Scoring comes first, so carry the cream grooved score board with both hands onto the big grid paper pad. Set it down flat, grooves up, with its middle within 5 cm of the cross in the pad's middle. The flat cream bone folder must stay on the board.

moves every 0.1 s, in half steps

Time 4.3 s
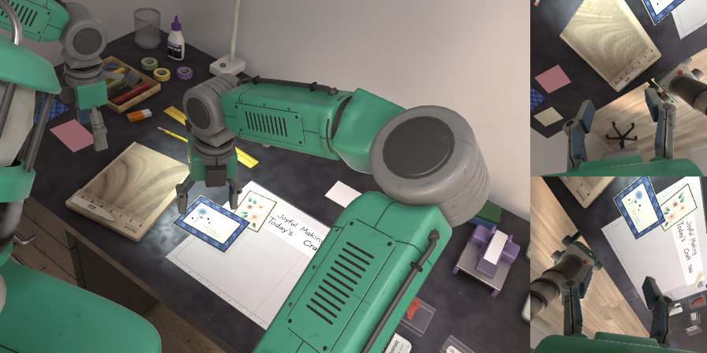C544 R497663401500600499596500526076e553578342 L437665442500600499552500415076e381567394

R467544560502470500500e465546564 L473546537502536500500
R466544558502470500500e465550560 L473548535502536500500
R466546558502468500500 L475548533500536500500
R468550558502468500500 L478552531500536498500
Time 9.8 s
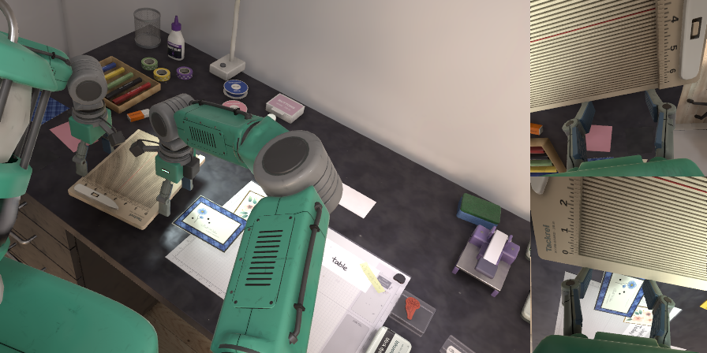C544 R480699435502600499543500590076e530615371 L432699458498600501457500410076e367608419

R560490458501504504500 L596490447e564502501
R569492453 L605490442499504496500e573506500
R571492451 L607492440e575508496
R571492451501504504500 L607492440e578508493
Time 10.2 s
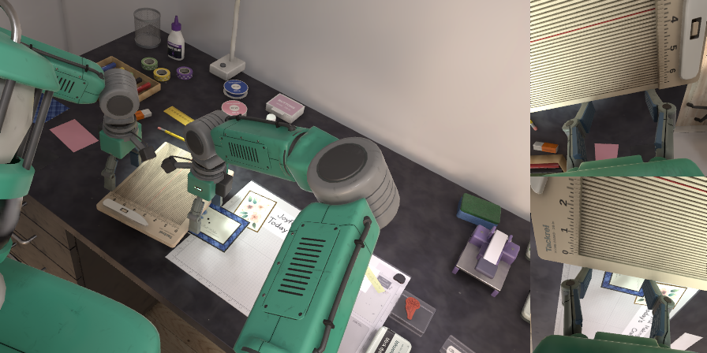C544 R497699425502600499545500589076e547609363 L449699448498600501455500411076e381608418

R569492451 L605492440499504494500e580512491
R571492451 L607494438499504494500e581514487
R571494451502502502500 L607496438e583518483
R571496451502504502500 L607496438499504494500e584520479
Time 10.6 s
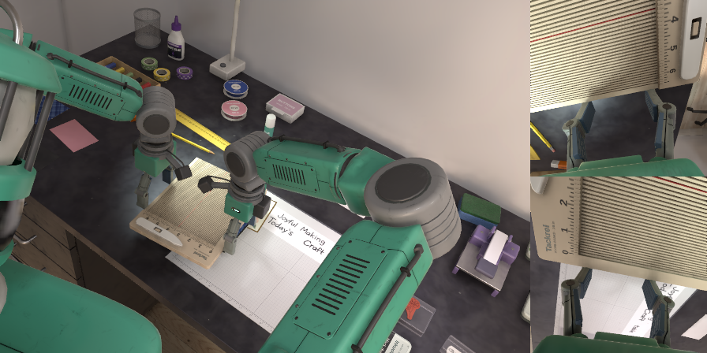C544 R515699413501600499546500589076e563606352 L468699438498600501454499411076e397610415

R571496453 L605496440e584522475
R571498453501502504500 L603500440499502494500e587528472
R571500453501502504500 L605502438e588532466
R569504453 L603504440501502494500e586536461
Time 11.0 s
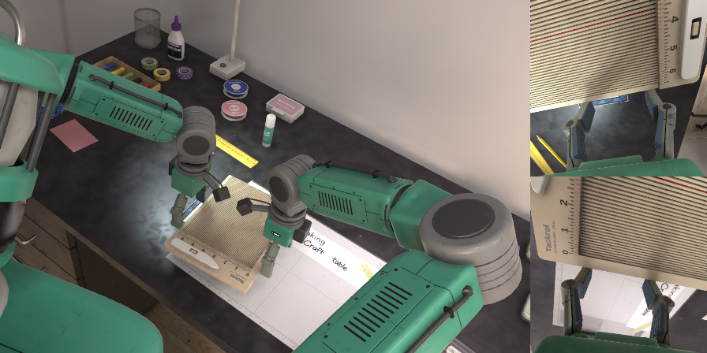C544 R537700401501600499548500588076e577606338 L490700426497600500452499412076e414614409

R567506455502502502500 L603508440499504494500
R567510455500504502500 L599512441
R558514460e535520450 L593516444
R549518466e530526458 L582520449501502494500
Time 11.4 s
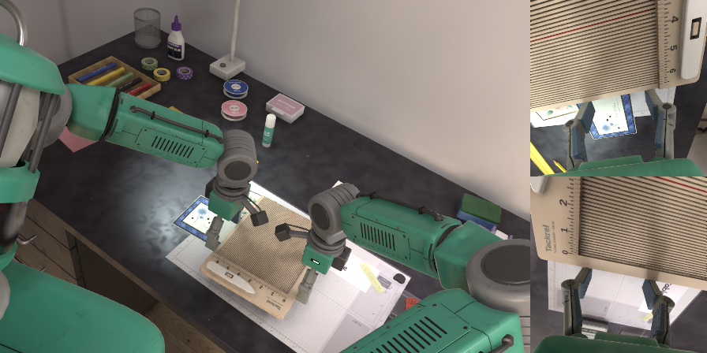C544 R554704390501600499550500586076e586608324 L509704417497600500450499414076e431622399

R532522476 L565522456e552562457
R516520484501500504500e505510495 L549522464499502492500e530580474
R501516494e507516495 L534518474e516578486
R490508501e504520501 L521514481e510562485
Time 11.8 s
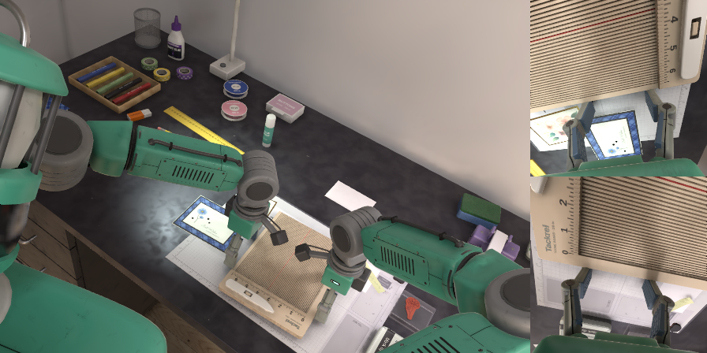C544 R563710385501600499551500586076e590611318 L517710412497600500449499414076e437636394

R485500504e501512506 L514504484e512536489
Re499510508 L512498484
hold
hold
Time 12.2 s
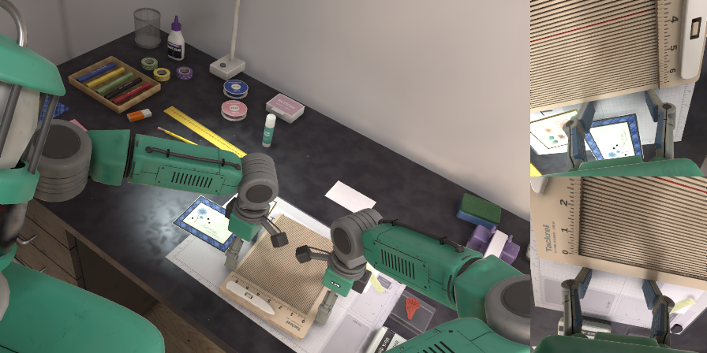C544 R563711385501600500551500586076e590612318 L518711412498600500449499414076e436640394

R494496497 L501496490
R503492492 L493492495
R507486491 L488486500
R507478491500500500540 L485480506500498498540
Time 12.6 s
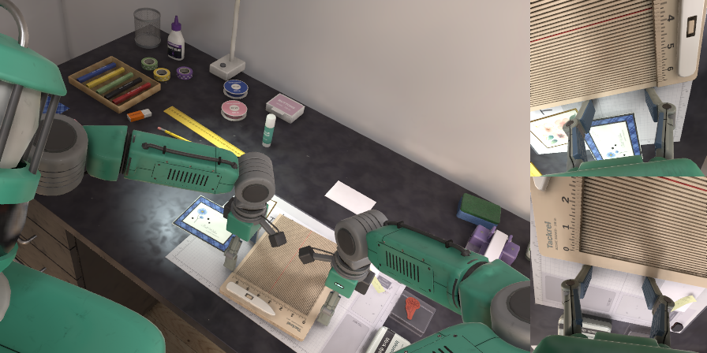C544 R564710384500600500551500586076e591612316 L517710411500600500449500414076e434639397

R505464491 L485464504
R506446489 L484444502
R504428482e500490484 L482428496e486466512
R501418478 L484420486e486462510
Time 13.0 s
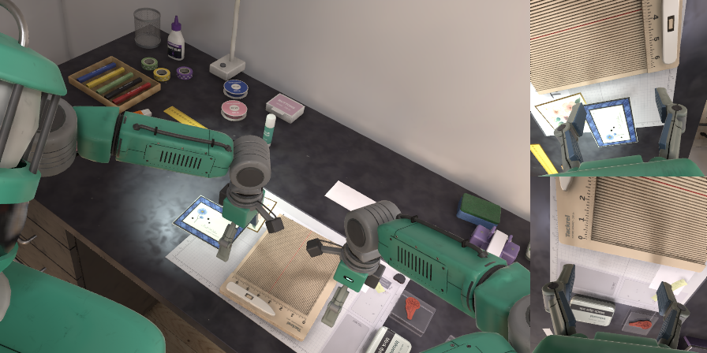C544 R566699382500600500551500586116e592609309 L514699412500600500449500414111e430632401

R498418473 L482420481e487458508
R496424471 L485424478e494460503
R493442477 L487440480e498470500
R494460483 L490460484e500484498
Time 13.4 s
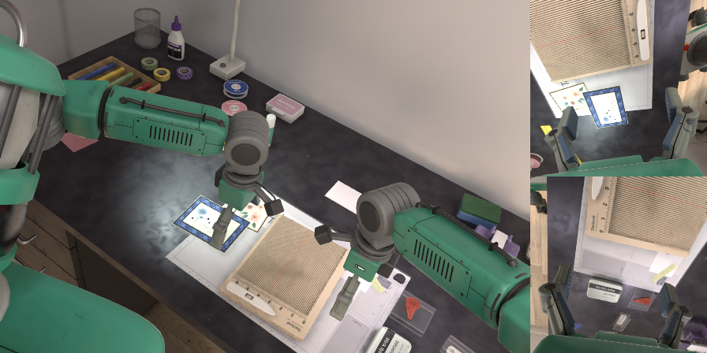C544 R565684376500600501551499586116e593605300 L511684408501600500449501414116e426623403

R497480492 L493480493
R498492498
hold
hold
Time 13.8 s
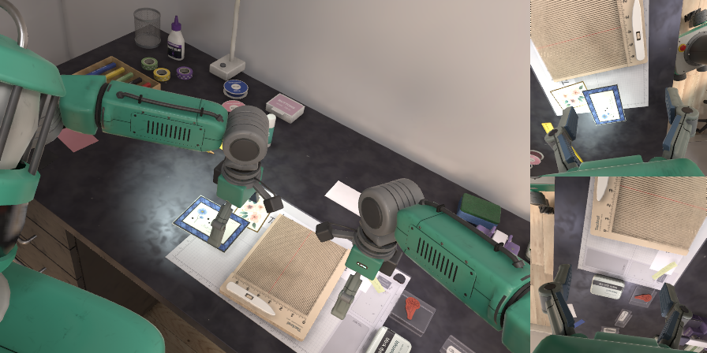C544 R565682375500600500551500586116e593605298 L511682407500600500449500414116e425621404

hold
hold
R496496499 L496498499
R494496499 L494498499
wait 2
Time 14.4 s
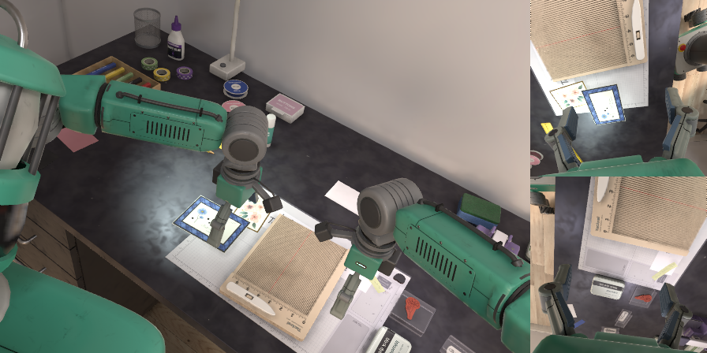C544 R565682375500600500551500586116e593605299 L511682407500600500449500414116e425621404

hold
hold
hold
hold
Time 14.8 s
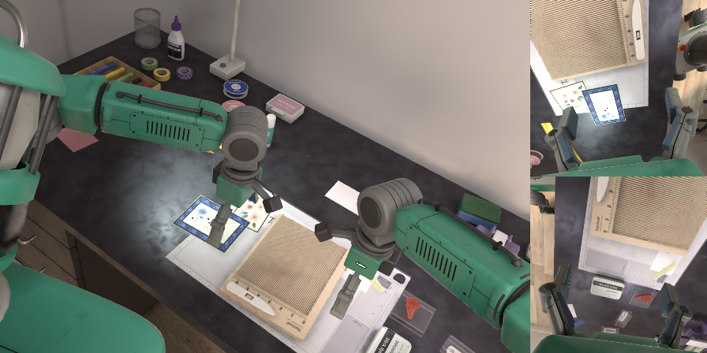C544 R565682375500600500551500586116e593605299 L511682407500600500449500414116e425621404

hold
hold
hold
hold
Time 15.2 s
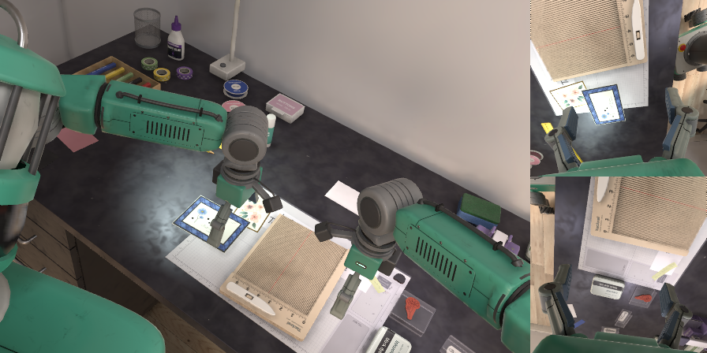C544 R565682375500600500551500586116e593605299 L511682407500600500449500414116e425621404

done
